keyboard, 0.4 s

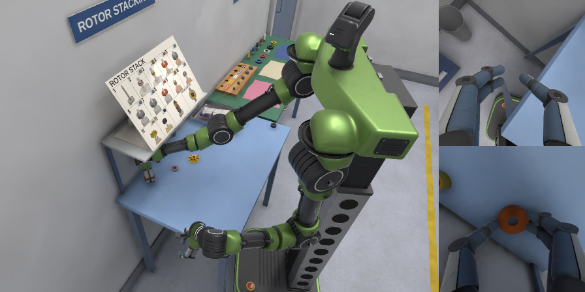R -329 1137 939, 0 100 0, 41 0 -91, 45, tips 0 -30 145, 12 32 146, -12 31 146. L -109 1046 518, -47 88 4, -13 -12 98, 24, tips 0 21 146, 12 -20 147, -12 -20 146. Base. Camera 1153, 2 70 71, 100 -2 0

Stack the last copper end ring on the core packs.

R> d2 r3 x15
